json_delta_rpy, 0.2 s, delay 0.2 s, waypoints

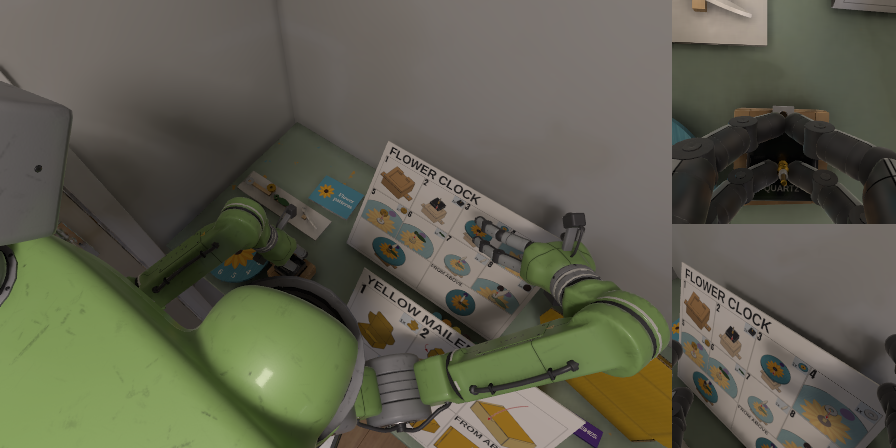R 460 -418 361, 74 35 -57, 43 -90 0, 126, tips 18 -74 147, 18 74 147, -18 74 147, -18 -74 147. L 369 1 85, 26 -16 -95, -25 -96 9, 0, tips 18 7 146, 18 -6 146, -18 -10 146, -18 9 146. Base. Camera 39 -274 991, 43 21 -88, 40 -92 -2

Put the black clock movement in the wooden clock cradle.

{"right": {"position": {"x": 0.2, "y": 0.1, "z": -0.1}, "index": {"index_x": 0.0, "index_y": -0.1, "index_z": 0.0}, "middle": {"middle_x": 0.0, "middle_y": -0.1, "middle_z": 0.0}}, "left": {"position": {"x": 3.1, "y": 1.4, "z": -5.8}, "rotation": {"roll": -0.4, "pitch": 0.4, "yaw": 0.0}, "thumb": {"thumb_x": 0.0, "thumb_y": -1.5, "thumb_z": -0.5}, "index": {"index_x": 0.0, "index_y": 3.4, "index_z": -1.5}, "middle": {"middle_x": 0.0, "middle_y": 5.2, "middle_z": -1.3}, "ring": {"ring_x": 0.0, "ring_y": -4.8, "ring_z": -1.5}}, "base": {"forward": 0.1, "left": 0.0, "turn_left": 0.0}}
